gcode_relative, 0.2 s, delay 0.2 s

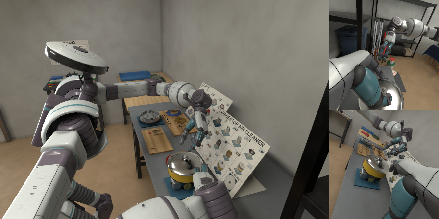R 448 -492 181, 11 23 -97, 45 86 25, 119, tips 21 -39 134, 30 155 135, 6 155 137. L 516 -245 234, -66 -12 -74, -12 99 -6, 27, tips 22 -25 153, 22 -91 154, 9 -54 92. Base. Camera 166 -925 774, 31 85 -43, 94 -35 -1

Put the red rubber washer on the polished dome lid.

T2 G91 G1 X0.0 Y0.0 Z0.0 A0.0 B0.0 C0.0 S45.0
T2 M100 (thumb) -0.1 15.9 2.0
T2 M100 (index) -1.0 -18.1 2.0
